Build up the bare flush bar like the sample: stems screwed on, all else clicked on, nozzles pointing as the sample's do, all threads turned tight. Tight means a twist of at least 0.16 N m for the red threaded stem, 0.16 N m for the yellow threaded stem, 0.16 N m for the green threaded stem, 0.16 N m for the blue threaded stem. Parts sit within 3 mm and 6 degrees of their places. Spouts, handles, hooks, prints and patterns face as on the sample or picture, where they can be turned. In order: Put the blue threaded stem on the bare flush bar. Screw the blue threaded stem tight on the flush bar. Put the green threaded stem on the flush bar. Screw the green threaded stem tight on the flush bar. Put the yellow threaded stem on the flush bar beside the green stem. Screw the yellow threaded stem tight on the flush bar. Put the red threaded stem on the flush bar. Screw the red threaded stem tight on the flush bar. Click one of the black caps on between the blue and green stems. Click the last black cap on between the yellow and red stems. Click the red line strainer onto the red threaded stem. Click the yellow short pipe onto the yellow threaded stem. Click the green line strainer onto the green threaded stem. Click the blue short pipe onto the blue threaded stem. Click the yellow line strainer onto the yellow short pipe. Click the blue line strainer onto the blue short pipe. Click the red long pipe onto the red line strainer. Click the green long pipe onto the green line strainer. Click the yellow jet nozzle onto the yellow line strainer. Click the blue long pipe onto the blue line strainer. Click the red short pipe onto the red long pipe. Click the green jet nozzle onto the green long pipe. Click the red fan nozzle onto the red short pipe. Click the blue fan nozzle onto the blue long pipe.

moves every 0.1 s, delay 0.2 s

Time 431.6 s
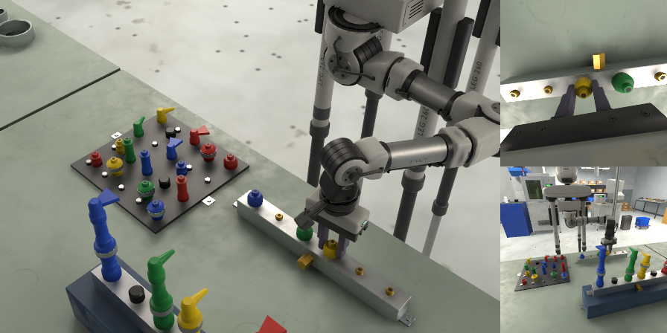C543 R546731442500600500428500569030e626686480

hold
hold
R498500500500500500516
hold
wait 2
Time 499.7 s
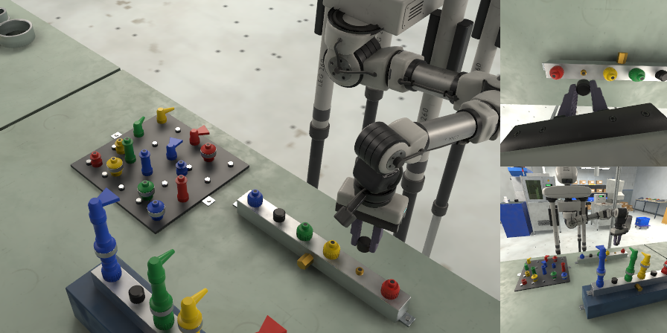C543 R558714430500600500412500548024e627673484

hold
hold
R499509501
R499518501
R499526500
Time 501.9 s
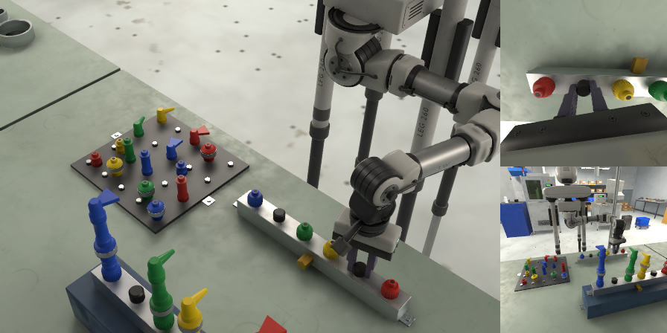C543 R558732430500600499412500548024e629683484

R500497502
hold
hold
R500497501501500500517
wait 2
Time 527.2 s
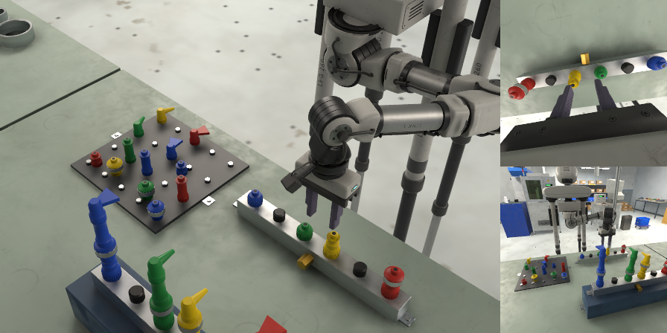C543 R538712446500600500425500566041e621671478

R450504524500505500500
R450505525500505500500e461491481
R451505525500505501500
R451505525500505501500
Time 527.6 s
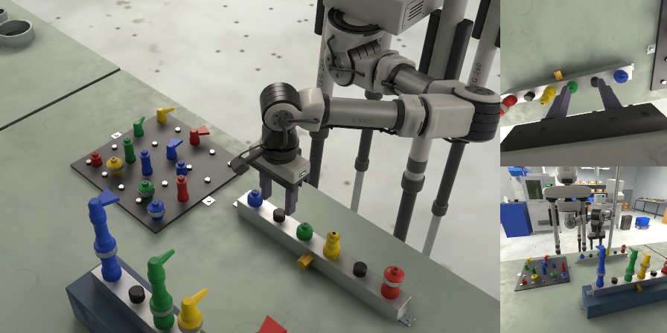C543 R519712455501600500429501570051e606669469

R450506524500506501500
R450506524500506500500
R451506524500505500500
R451506524500505501500
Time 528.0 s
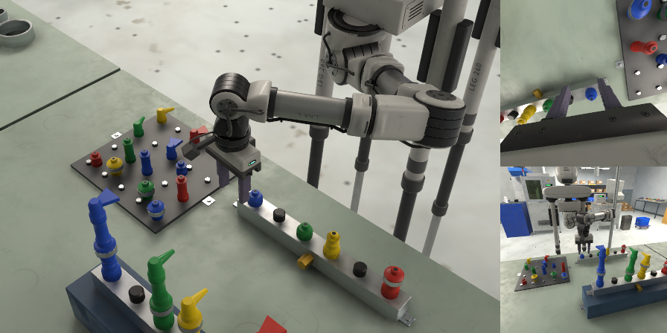C543 R495715467500600500436500577051e587666462

R451507524500505501500
R451508525500505500500
R451510525500506500500
R452512524500506501500
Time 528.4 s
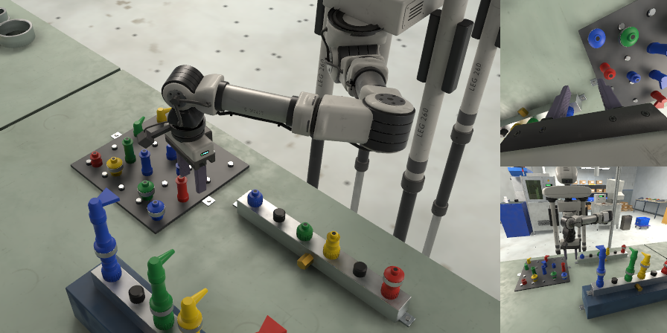C543 R474718477500600500442500581051e564666459

R454515522500505501500
R462517519500504501500
R475518513500503501500
R487514506500502501500
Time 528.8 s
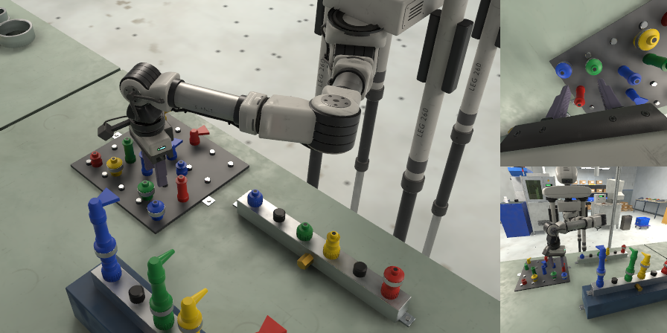C543 R453724487500600500448500586051e542668461

R495506502
hold
hold
R500509500
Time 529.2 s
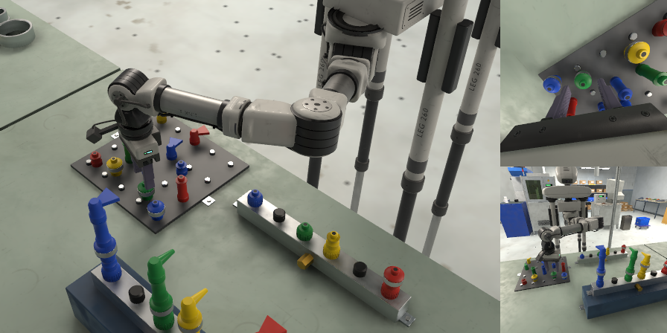C543 R448728490500600500450500587051e534671463

R500518500
R500523500
R500523500
R500519500
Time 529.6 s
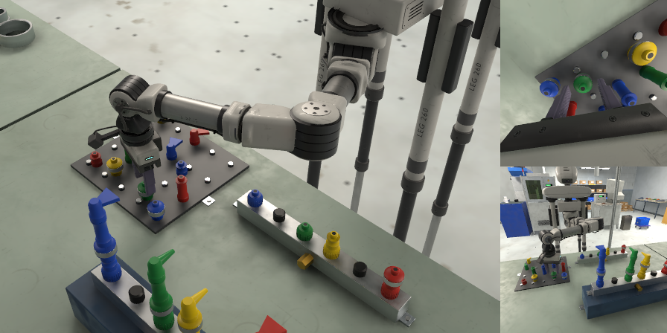C543 R448733490500600500450500587051e534673462

R500512500
R500505500
hold
R500500500
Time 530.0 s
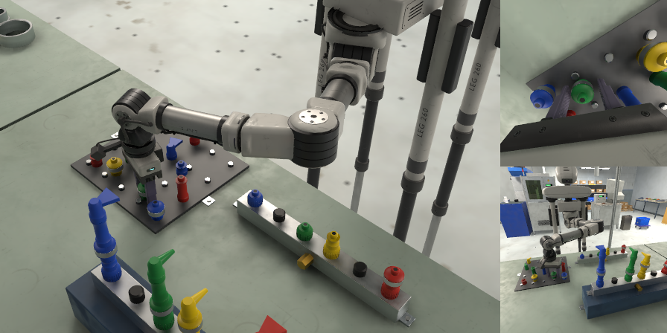C543 R448740490500600500450499587051e534677462

R500500500500500500460
R500500500500500499460
R500500500500500499460
R500500500500500500460
R500500500500500501490
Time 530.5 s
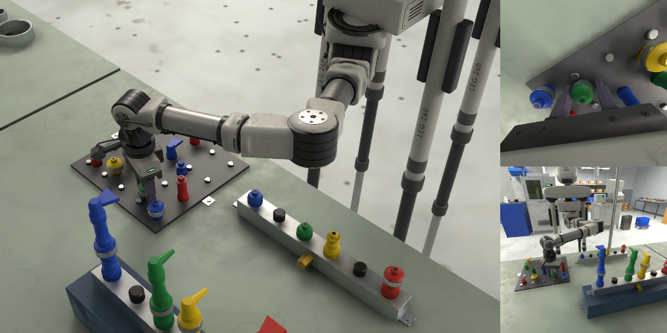C543 R448740490500600500450500587042e534677462

R500500500500500500490
R500495500500500500490
R500486500
R503475498
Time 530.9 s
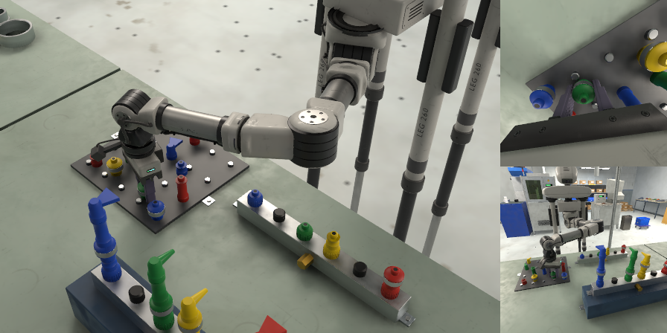C543 R448740490500600500450500587034e534677462

R508466496500499500500
R517464492500498500500
R527466488500498500500
R536471485500498499500
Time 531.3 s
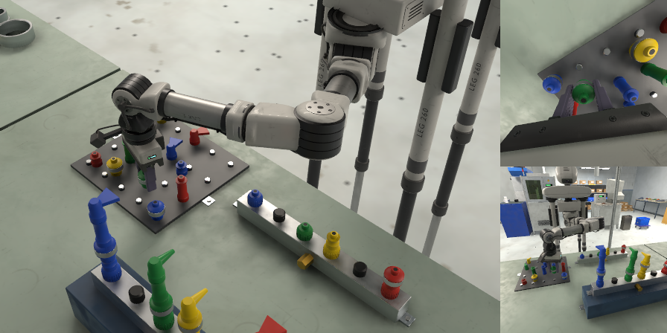C543 R450731489500600500450500587034e536672462

R541476482500498499500
R544482481500497499500
R546486480
R547488480500498500500
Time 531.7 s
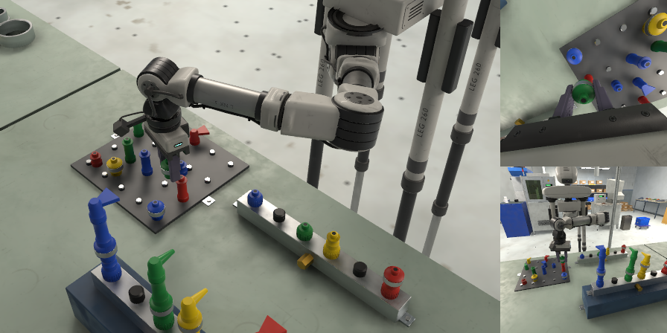C543 R464718483500600500447500585034e551666460

R546490480501498500500
R547492480501497499500
R547493480
R547493479500498499500
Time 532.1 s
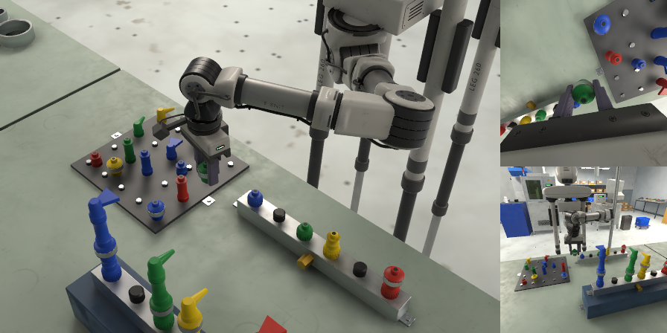C543 R484712474499600500444500583034e572665460

R547494479500497500500
R547494480500497500500
R547495480500498499500e543504517
R547495480500498499500e541504519
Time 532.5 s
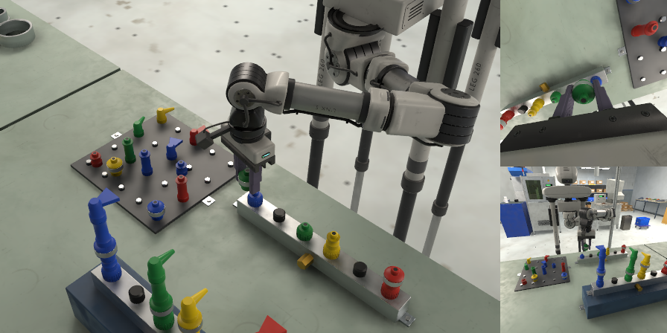C543 R507709465499600500441500581034e593666464

R546496480500498500500e539501522
R539499483500498500500e532492523
R529502488e523491519
R517503492500499499500e513495511
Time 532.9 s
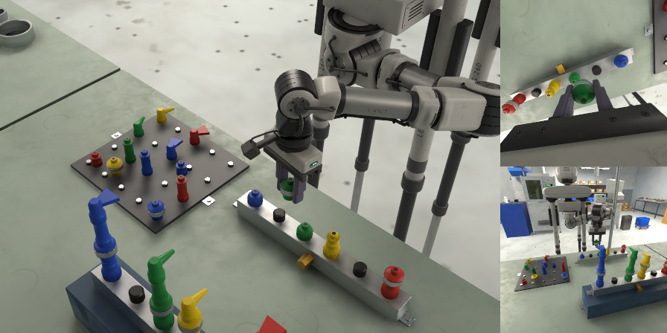C543 R527707456499600500439500579034e612668472

hold
hold
hold
hold
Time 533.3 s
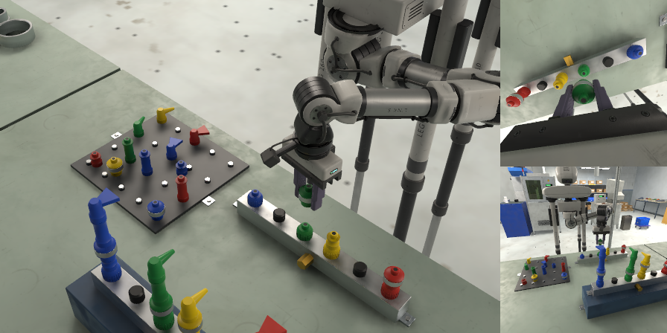C543 R533708453500600500438500578034e618666478

R499509501
R499519502
R499527501
R499529500
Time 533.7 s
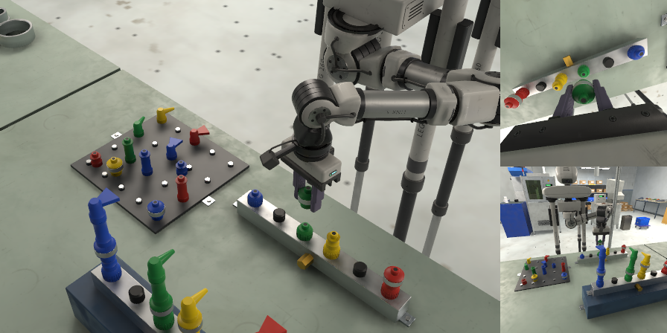C543 R533711454500600500438500578034e618666477

R500525500
R500518501
R500513501
R500510500
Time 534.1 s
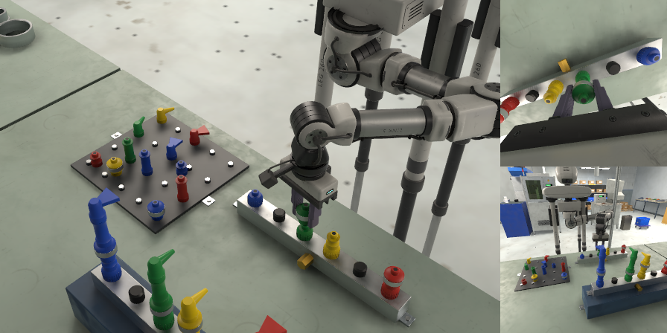C543 R533722454500600500438500578034e619672476

R500510500
R499512501
R499512501
R499516502
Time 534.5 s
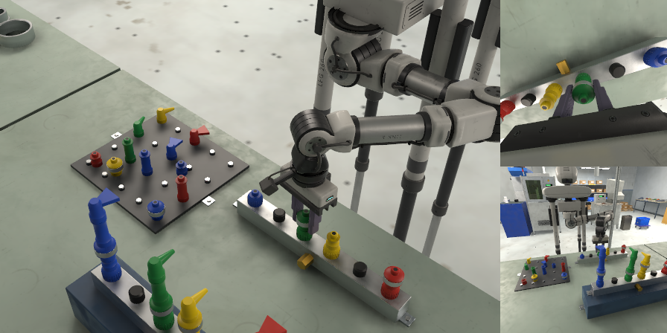C543 R533726454500600500437501578034e619674476

R499517502
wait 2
R499512502
R500506501
R500501501
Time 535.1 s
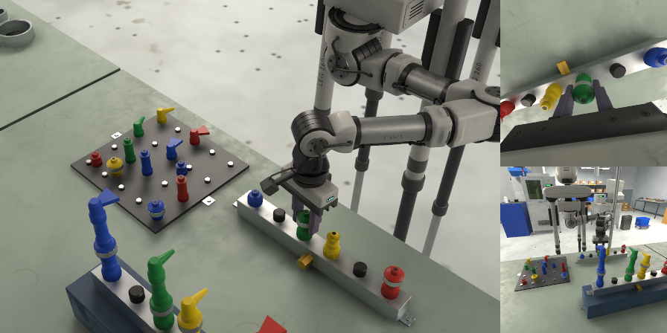C543 R533726453500600499437500578034e620675476

R500498501
R500497501
hold
hold
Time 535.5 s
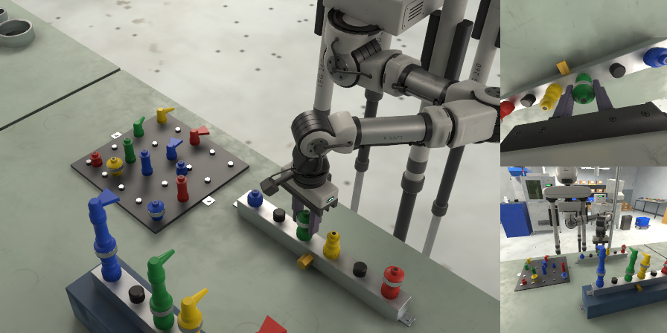C543 R533726453500600500437500578034e620675477

R500497501500500500517
hold
hold
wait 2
R500500500
